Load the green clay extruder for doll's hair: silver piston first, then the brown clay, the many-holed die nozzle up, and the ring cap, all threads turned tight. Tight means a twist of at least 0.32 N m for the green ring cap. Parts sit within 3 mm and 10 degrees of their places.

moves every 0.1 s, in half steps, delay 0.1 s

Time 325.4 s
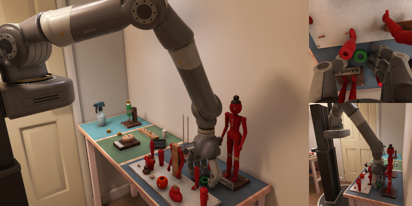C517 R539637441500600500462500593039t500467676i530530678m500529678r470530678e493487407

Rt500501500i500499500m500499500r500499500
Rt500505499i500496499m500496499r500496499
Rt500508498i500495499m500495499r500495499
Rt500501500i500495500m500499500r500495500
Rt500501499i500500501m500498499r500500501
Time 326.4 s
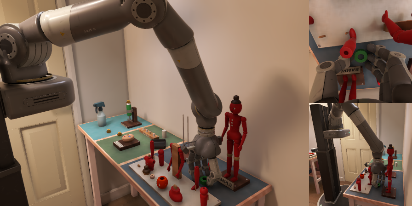C517 R540634441500600500462500593034t500471675i530525677m500529679r470525677e492483406

R491410516500490500500
R485402525500484500500
R478404539502480502500
R472410551500478502500
R469418559500478502500
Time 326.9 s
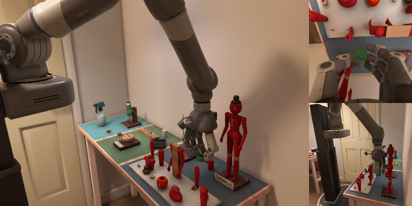C517 R535609448501600501450500587034t500472675i530524677m500529678r470524677e484464406

R463428570500478502500
R459438576500478502500
R456446582500478502500e485468527
R454454584502478502500
R452462588502478502500
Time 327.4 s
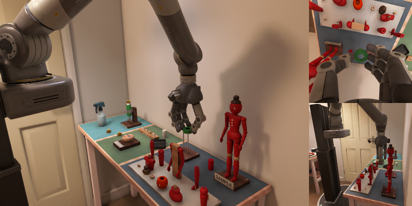C517 R525591469500600500433500574034t500472675i530524677m500529678r470524677e479453414

R452468590500478500500
R450474594500478500500
R450478592500478502500
R450484592502478502500
R450488594502478502500e506506548
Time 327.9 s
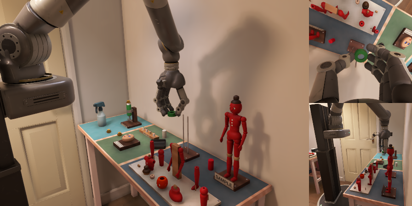C517 R511583494499600501419499558034t500472675i530524677m500529678r470524677e478449429

R450490594500478502500e506510550
R450492594500478500500e504512556
R450496594502478500500
R450498596502478500500
R452500594502478500500
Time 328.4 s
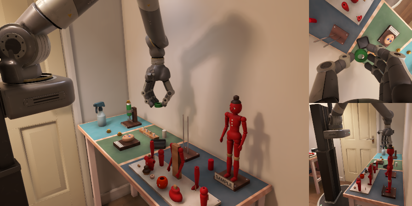C517 R497581520498600501408498540034t500472675i530524677m500529678r470524677e479453445

R450502594500478500500
R448504594500478500500
R448506594502478500500e497532568
R450508594502478500500e495538568
R452508592502478500500
